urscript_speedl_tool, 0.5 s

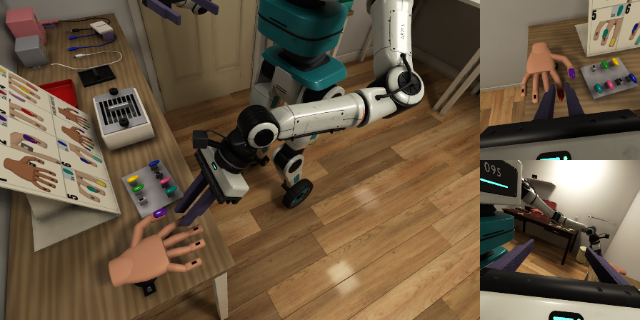R -110 289 753, 74 13 -66, -65 -9 -75, 128. L -105 512 263, -57 77 -28, -45 -1 89, 24. Base. Camera 598, 3 77 63, 100 -3 0

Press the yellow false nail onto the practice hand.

speedl(in_tool([0.000, 0.000, 0.000, 0.00, 0.00, 0.00]), a=5) # right
rq_move(0) # right
speedl(in_tool([0.023, 0.012, -0.019, 0.01, 0.00, -0.01]), a=5) # left
rq_move(208) # left
set_base([0.000, 0.000, 0.000])
